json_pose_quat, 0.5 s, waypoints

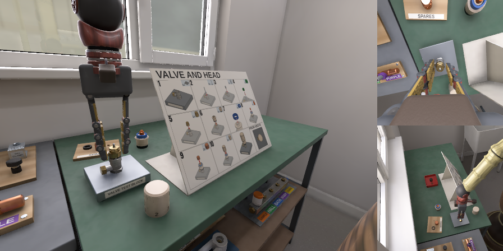R 553 -202 869, 0 0 -100, -57 -82 0, 33. Base. Camera 241 48 1046, 42 -85 -31, -89 -45 4
{"arm": {"position": [0.553, -0.202, 0.869], "rotation": [0.001, -0.954, 0.300, 0.002], "gripper": 0.033}, "base": [0.000, 0.000, 0.000]}

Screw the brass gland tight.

{"arm": {"position": [0.553, -0.201, 0.869], "rotation": [0.002, -0.996, 0.094, 0.000], "gripper": 0.010}}
